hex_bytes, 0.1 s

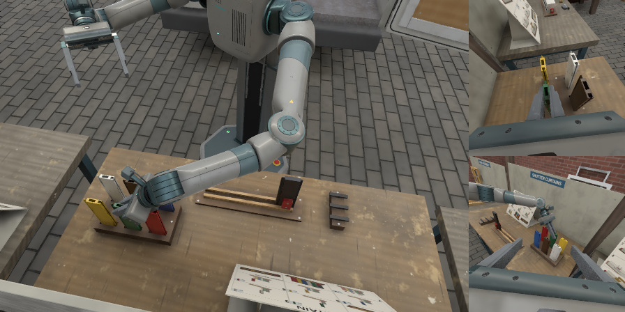R -388 560 727, 35 46 -81, -91 -4 -42, 128. L -330 793 409, -69 71 14, 20 0 98, 12. Base. Camera 955, 1 79 61, 100 -1 0

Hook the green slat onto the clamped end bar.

800800800800800800000800800800800800800FFF800800800
